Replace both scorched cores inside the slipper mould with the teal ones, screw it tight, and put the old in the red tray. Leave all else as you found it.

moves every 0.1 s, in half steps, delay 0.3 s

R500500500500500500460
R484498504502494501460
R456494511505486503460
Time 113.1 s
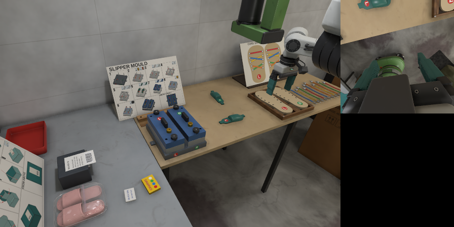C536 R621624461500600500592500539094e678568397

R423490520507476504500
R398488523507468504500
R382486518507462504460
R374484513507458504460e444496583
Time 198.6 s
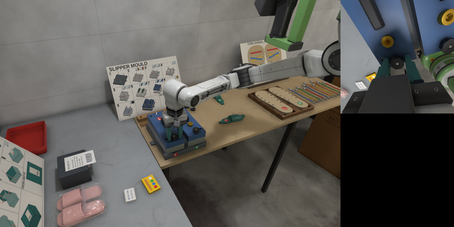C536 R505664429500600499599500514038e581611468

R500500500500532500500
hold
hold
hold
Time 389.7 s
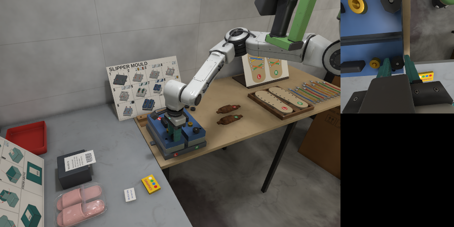C536 R505664429500600500555500416030e570573475

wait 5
R500502500
hold
hold
R500502500500546500500e503502502
R500502500500594500500
R500502500500612500500
R500502500500614500500e508520502
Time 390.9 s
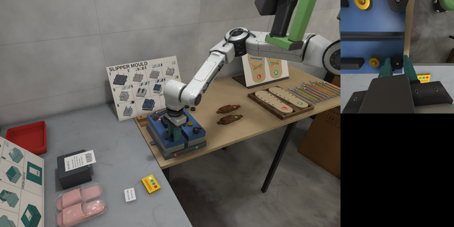C536 R505664429500600500559500419029e570573475

R500502500499616502500
R500502500499614502500e509516505
R500502500500614500500
R500502500500614500500
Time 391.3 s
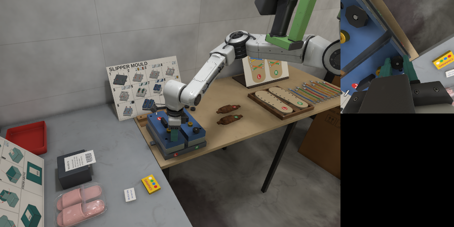C536 R505664429500600500488500401029e571577476

R500502500499614502500e508522502
R500502500500614500500
R500502500500614500500
R500502500500614500500e508528498
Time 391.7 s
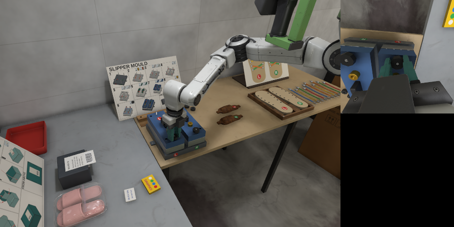C536 R505664429500600500417500444029e572581476

R500502500502614501500
R500502500502614501500e508526498
R500502500500614500500
R500502500500612500500e509528496
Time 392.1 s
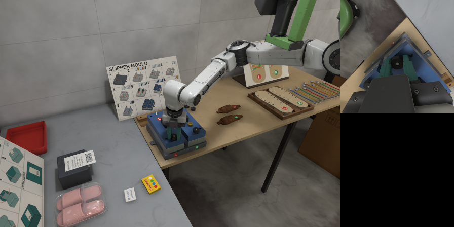C536 R505664429500600500403500525029e574586476

R500502500502612501500
R500502500502614501500
R500502500500614500500e510534492
R500502500500614500500
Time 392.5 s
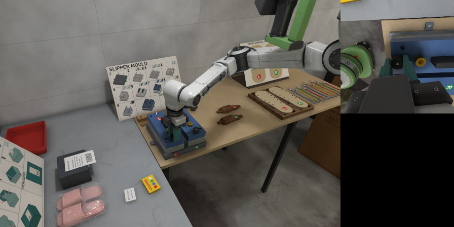C536 R505664429500600500454500589029e576592475

R500502500500614500500e509532489
R500502500500614500500
R500502500501614498500
R500502500500614500500e508536482
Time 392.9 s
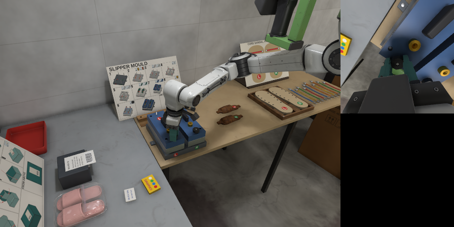C536 R505664429500600500535500594029e578599474

R500502500500614500500
R500502500500610500510
R500502500500588500509e506528482
R500502500500560500500
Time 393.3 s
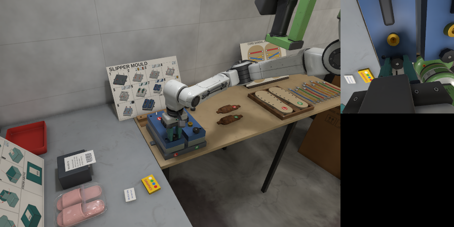C536 R505664429500600500594500535029e580607470

R500500500500532500500
hold
hold
R501500498
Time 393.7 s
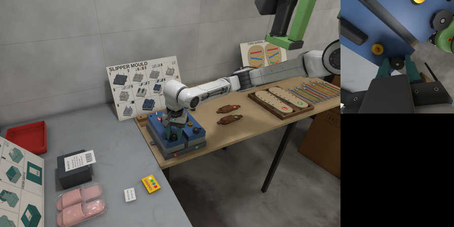C536 R505665429500600500596500471038e582613467

hold
hold
hold
R500500500500452500500
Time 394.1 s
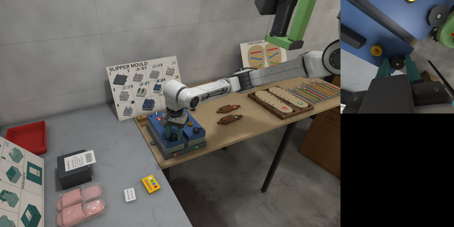C536 R505665429500600500594500467038e582614466

R500500500500404500500e492466521
R500498500500386500500
R500498500500386500500e489460522
R502500501500386500500
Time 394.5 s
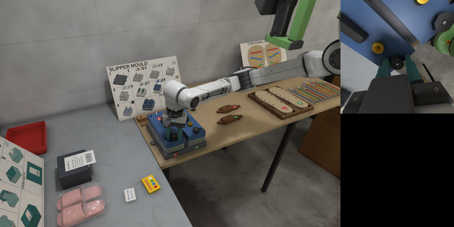C536 R505665429500600500600500490038e582613467

R501498503500384500500e489460519
R500498500500384500500
R500498500500384500500
R501500498500384500500e488464509
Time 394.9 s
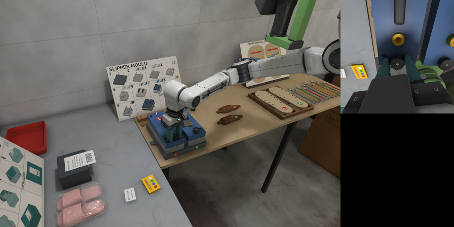C536 R505665429500600500573500569038e580604471

R500500500501384498500
R500498500501384498500
R500498500500384500500e490468506
R500498500500384500500
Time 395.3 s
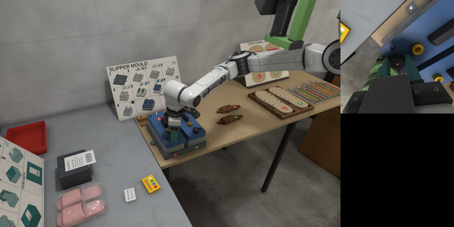C536 R505665429500600500494500600038e578597474

R501500498500386500500e489470503
R501500498500386500500
R500498500500384500500e490472501
R500498500500384500500
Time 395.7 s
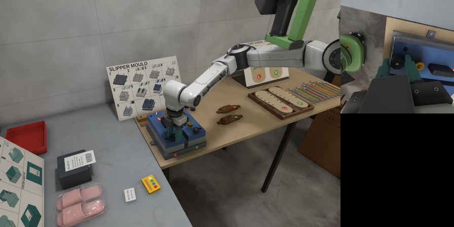C536 R505665429500600500420500561038e575590475

R500498500500384500500e492470502
R500500500500384500500
R500498500500384500500
R500498500500384500500e492478498
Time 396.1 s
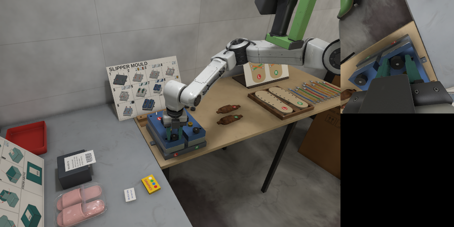C536 R505665429500600500402500479038e573584476

R500500500500390500500
R500500500500412500500
R502500501500438500482e497488501
R500498500500468500500
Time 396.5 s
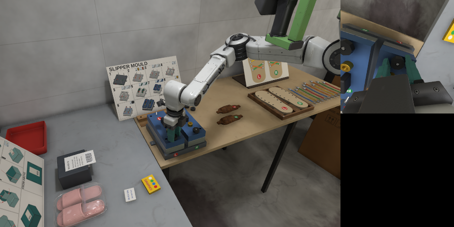C536 R505665429500600500452500412038e572579476

R501498498500490500500
R500498500
hold
hold
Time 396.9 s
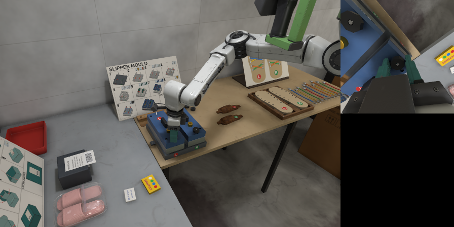C536 R505665429500600500489500401038e571576476

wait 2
R500500500500546500500
R500500500500592500500e504514500
R500500500500612500500
R500500500500612500500e506520501
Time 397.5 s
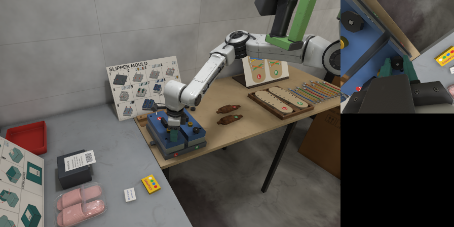C536 R505665429500600500489500401029e571576476

R500500500500612500500
R500500500500612500500e510520503
R500500500500612500500
R500500500500612500500
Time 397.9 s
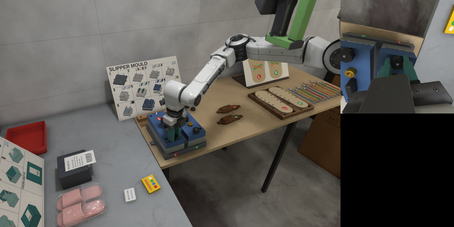C536 R505665429500600500424500435029e572580476

R500500500500612500500e510526499
R500500500500612500500
R502500501500612500500e508524498
R502500501500614500500
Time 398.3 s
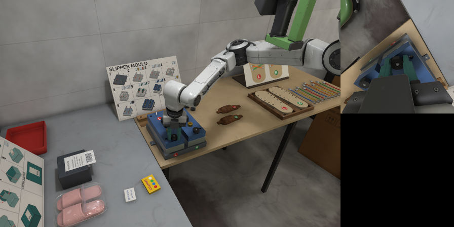C536 R505665429500600500401500513029e574586476

R502500501500614500500e508524498
R502500501500612500500
R502500501500612500500
R502500501500608500500e510532492
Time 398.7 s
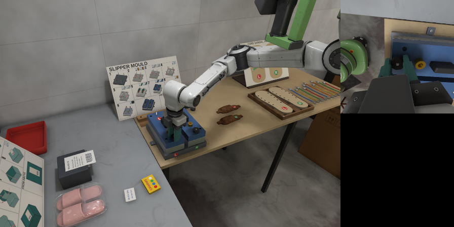C536 R505665429500600500443500582029e576591475

R502500501500586500500
R502500501500560500500
R502500501500534500500
hold
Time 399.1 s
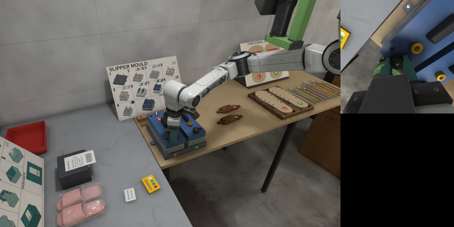C536 R505665429500600500522500598029e578598474

hold
hold
R502500501500520500500
R502500501500540500500e502510497
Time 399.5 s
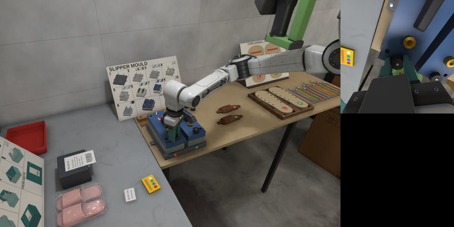C536 R505665429500600500548500587029e579601473

R502500501500548500500
R502500501500544500500
R500500500500528500500
hold
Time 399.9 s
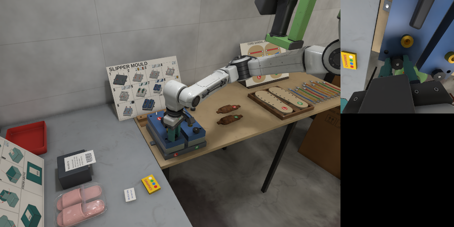C536 R505665429500600500557500582029e579602473

R500500500500506500500
hold
hold
R502500501500504500511
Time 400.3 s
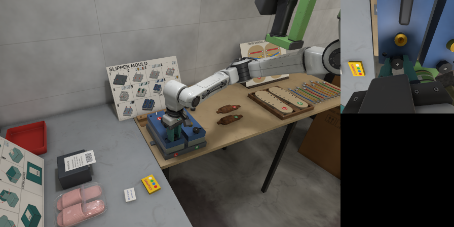C536 R505665429500600500574500567029e579604472

hold
hold
hold
hold
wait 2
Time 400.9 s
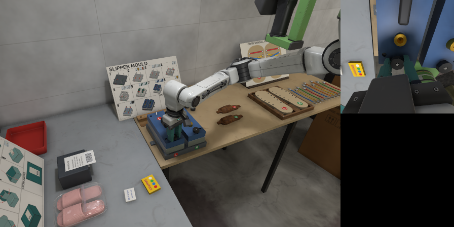C536 R505665429500600500575500566036e580604472

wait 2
R500478500e494484506
R501458503
R507456523500494500500
R516470547500486500500
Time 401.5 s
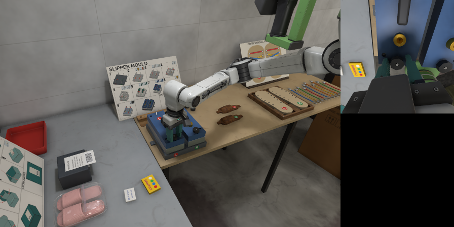C536 R505665429500600500576500565040e580604472

R525478580500480500500
R533484601501476498500e555476556
R538490613501472498500
R538492616500472500500
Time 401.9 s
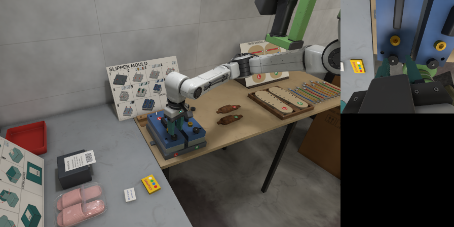C536 R507657434499600500572500569040e582600477

R538496616500472500500
R537498615500472500500e560478540
R537500615500472500500e556476535
R538502616500472500500e554480530
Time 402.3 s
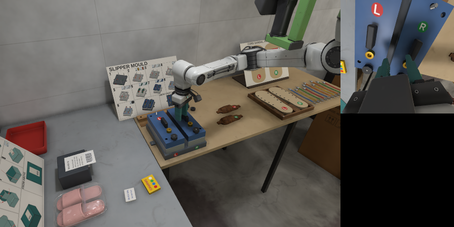C536 R515655457500600500557500582040e595596488

R538506616501472498500e550484522
R537514615501472498500e541486517
R536526612500472500500e537494513
R535538609500474500500e528502507
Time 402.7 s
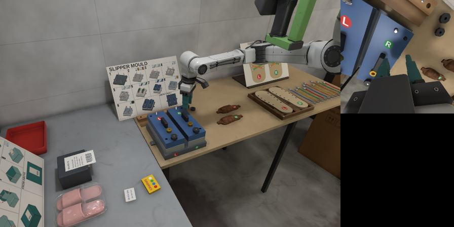C536 R522655479500600500541500591040e608591495

R532556596502474501500e518512501
R526570578502474501500
R518572548502478501500
R508562521502484501500
